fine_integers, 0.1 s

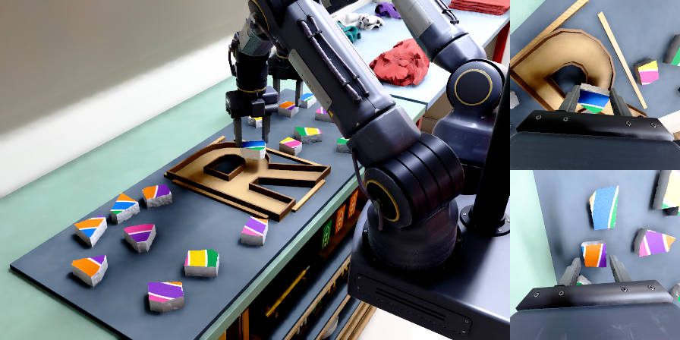R 586 -341 56, 0 0 -100, -100 -10 0, 55. L 510 -46 84, 0 1 -100, -61 -79 -1, 55. Base. Camera -104 866 675, 47 -71 -52, -83 -55 -1
58609,-34073,5631,-23229,21096,-1,5480,51006,-4554,8399,-29670,10138,34,5476,0,0,0

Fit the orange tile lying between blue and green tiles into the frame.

58606,-34064,5631,-23232,21098,-1,5480,50991,-5643,7620,-29701,10154,-10,5100,5,8,-4
